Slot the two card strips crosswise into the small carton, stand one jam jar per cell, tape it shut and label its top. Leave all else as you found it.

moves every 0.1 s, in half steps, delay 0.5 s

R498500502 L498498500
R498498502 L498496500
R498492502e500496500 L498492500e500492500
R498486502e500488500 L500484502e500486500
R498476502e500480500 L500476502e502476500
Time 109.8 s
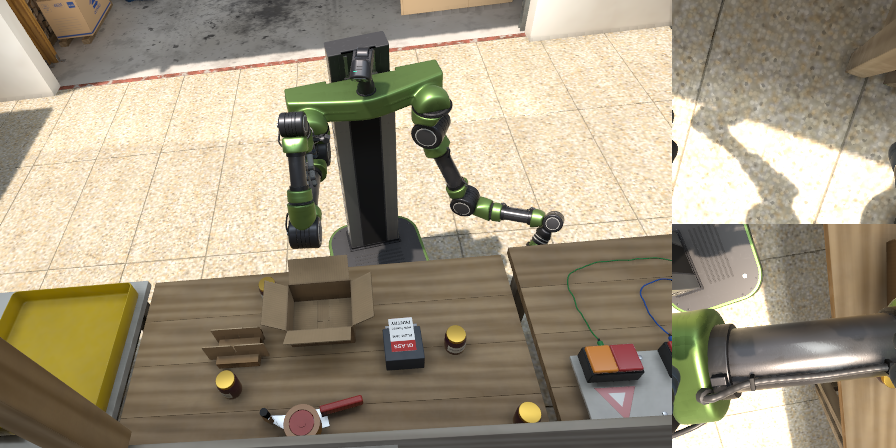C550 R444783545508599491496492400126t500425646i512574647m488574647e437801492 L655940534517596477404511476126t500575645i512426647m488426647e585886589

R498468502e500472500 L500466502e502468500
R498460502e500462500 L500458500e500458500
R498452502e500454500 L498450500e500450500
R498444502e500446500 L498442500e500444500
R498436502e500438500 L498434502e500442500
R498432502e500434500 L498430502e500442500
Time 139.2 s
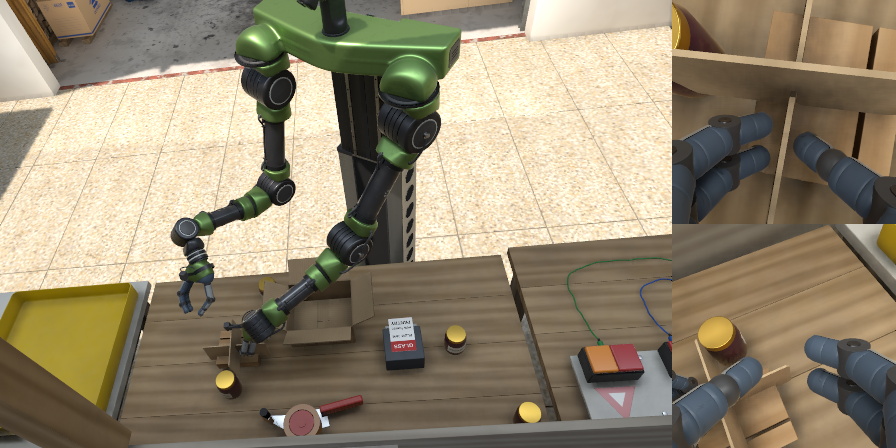C550 R353814435476568431405500533026t500478646i512521646m488522647e412793537 L383855423461591488488507599010t500513646i512486647m488486647e475777460

Lt500495497i500503498m500504498
Lt500489494i500507496m500508496
Lt500483491i500510494m500512494
Li500512495m500512495
Lm500512495
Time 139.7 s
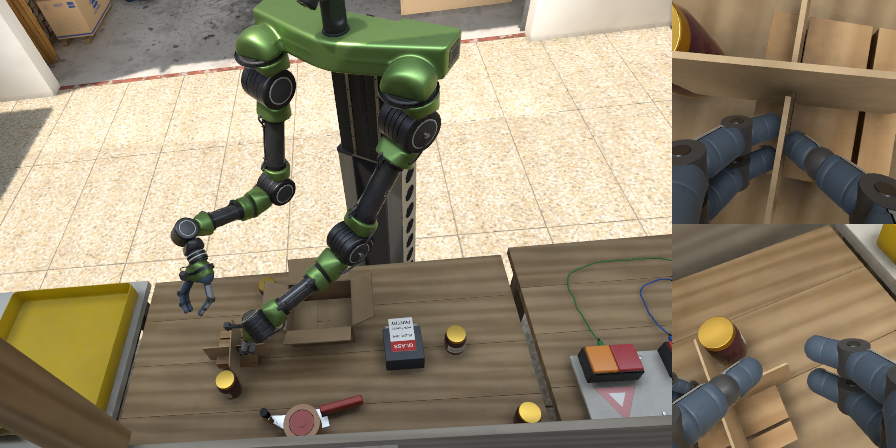C550 R353814435476568431405500533026t500478646i512521646m488522647e412793537 L383855423461591488488508599000t500508647i512491647m488490647e475777460

Li500511495
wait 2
R500498502 L504478500
L504458500
R500498504 L504436500
L504420502
L506400503
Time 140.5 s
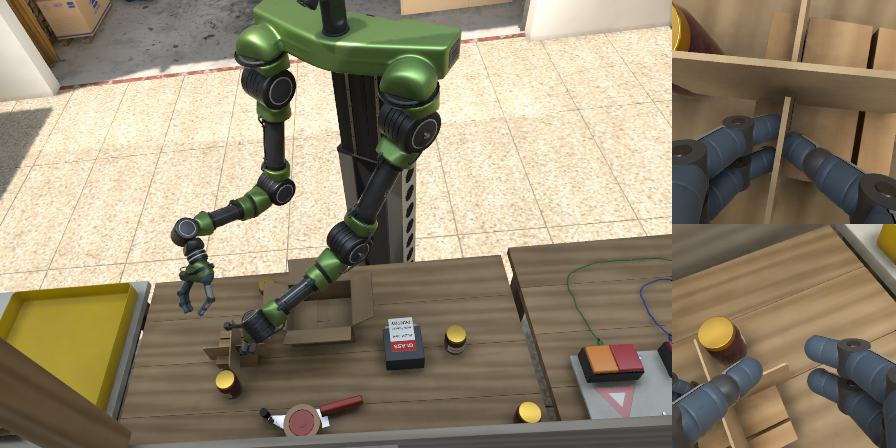C550 R353814435476568431405500533026t500478646i512521646m488522647e412793537 L383855423461591489488508599000t500506645i512492646m488491646e475777460

L511380505
L525368514500498500500
L542366522500494500500
L559370530500492500500
L572376535500492500500
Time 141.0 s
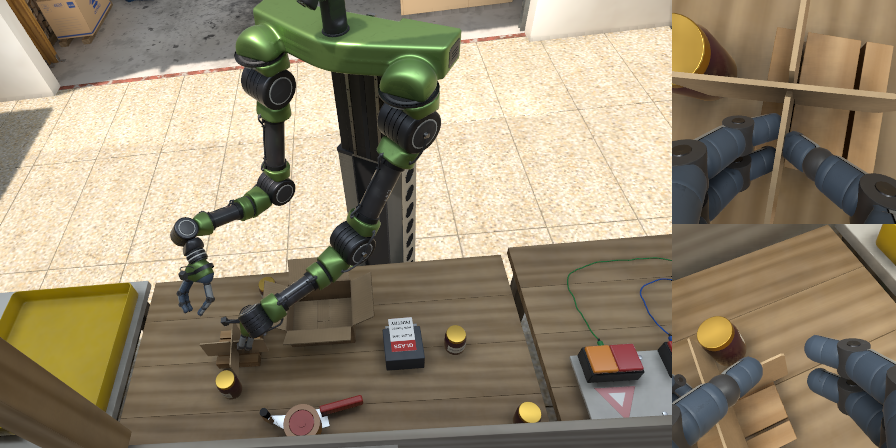C550 R353814435476568431405500533026t500478646i512521646m488522647e412793537 L384845422461591488488508599000t500506645i512492646m488491646e477778461

L586386542500490500500
R502498500 L597400549500488500500
L612422555500486500500
L620444561500486500500
L629466564500486500500
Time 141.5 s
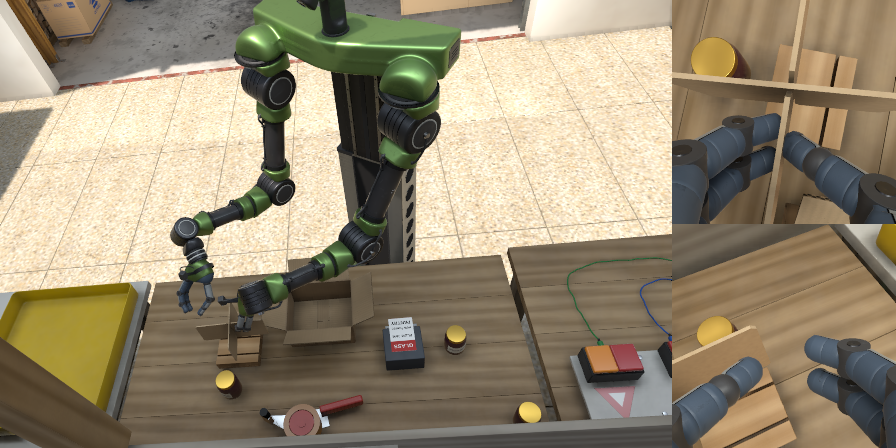C550 R353814435476568431405500533026t500478646i512521646m488522647e412793537 L390820426461591487485508599000t500506645i512492646m488491646e483783465

L633486565500484500500
L633506565500484500500
L631524566500484500500
L625548562500486500500
L614568557500486500500
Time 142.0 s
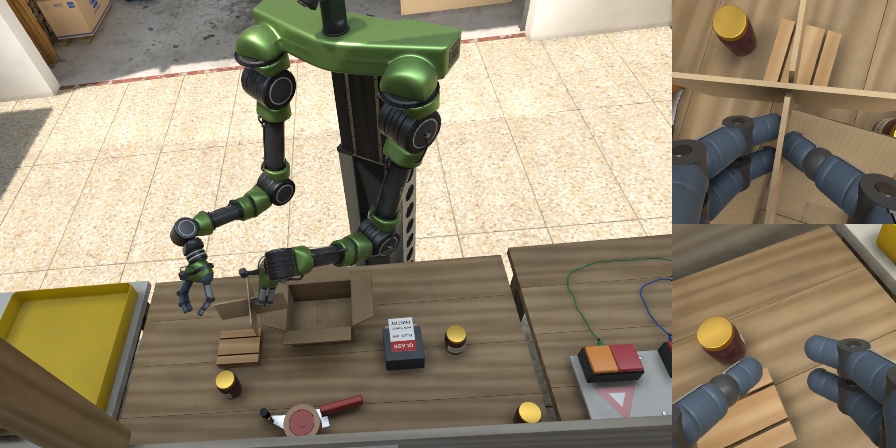C550 R353814435476568431405500532026t500478646i512521646m488522647e412793537 L412802437462591483476508597000t500506645i512492646m488491646e499791476

L602586552500488500500
L591594545500488498500
L574584537
L557568529500494498500
L534542517500496500500
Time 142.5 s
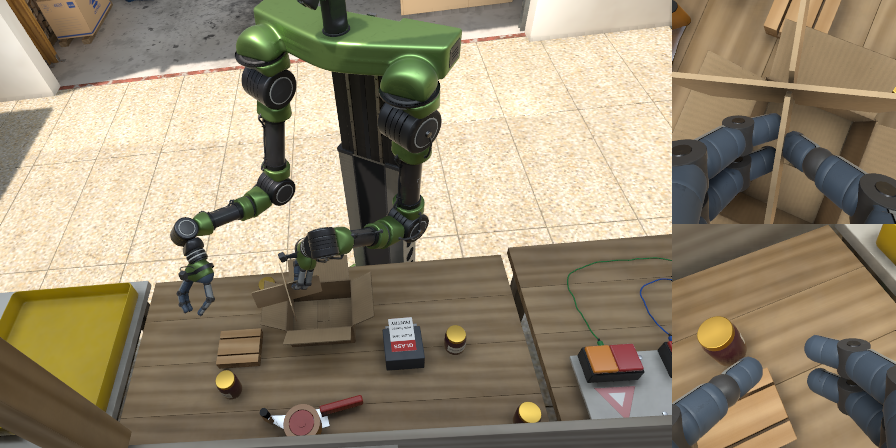C550 R353814435476568431405500532026t500478646i512521646m488522647e412793537 L437808449463591479466508594000t500506645i512492646m488491646e523794494

L517522510
hold
hold
L502500502
hold
